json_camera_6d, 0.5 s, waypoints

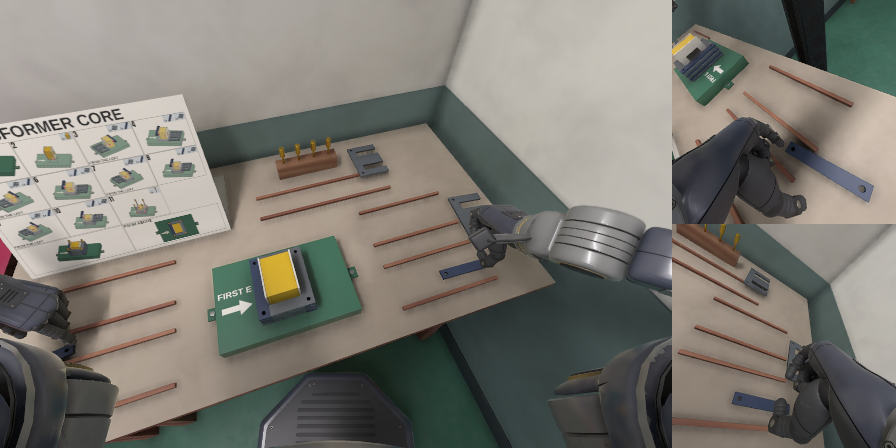R 272 44 551, 0 57 82, 0 -82 57, 16, tips 17 25 106, 17 69 108, 6 44 75, -10 40 66, -21 39 60. L -540 210 529, -22 70 68, -97 -19 -11, 49, tips 15 -3 124, 15 -90 125, 7 -44 74, -10 -40 66, -22 -39 60. Base. Head 0 55. Camera 591, 0 -57 -82
{"right": {"position": [0.272, 0.044, 0.551], "rotation": [-1.000, 0.005, -0.001, -0.004, -0.824, 0.567], "gripper": 0.016, "thumb": [0.017, 0.025, 0.106], "index": [0.017, 0.069, 0.108], "middle": [0.006, 0.044, 0.075], "ring": [-0.010, 0.040, 0.066], "little": [-0.021, 0.039, 0.060]}, "left": {"position": [-0.540, 0.210, 0.529], "rotation": [-0.053, 0.691, -0.721, -0.974, -0.194, -0.115], "gripper": 0.049, "thumb": [0.015, -0.003, 0.124], "index": [0.015, -0.090, 0.125], "middle": [0.007, -0.044, 0.074], "ring": [-0.010, -0.040, 0.066], "little": [-0.022, -0.039, 0.060]}, "base": [0.000, 0.000, 0.000], "head": [-0.001, 0.961]}

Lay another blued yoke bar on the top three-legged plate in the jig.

{"right": {"position": [0.264, 0.050, 0.563], "rotation": [-0.995, -0.099, 0.019, 0.092, -0.824, 0.560], "gripper": 0.016, "thumb": [0.017, 0.025, 0.106], "index": [0.017, 0.068, 0.107], "middle": [0.006, 0.044, 0.075], "ring": [-0.010, 0.040, 0.066], "little": [-0.021, 0.039, 0.059]}, "left": {"position": [-0.534, 0.189, 0.529], "rotation": [0.040, 0.697, -0.716, -0.981, -0.110, -0.162], "gripper": 0.035, "thumb": [0.016, -0.013, 0.113], "index": [0.015, -0.078, 0.107], "middle": [0.007, -0.044, 0.074], "ring": [-0.010, -0.040, 0.065], "little": [-0.021, -0.039, 0.059]}, "base": [0.000, 0.000, 0.000], "head": [-0.001, 0.961]}
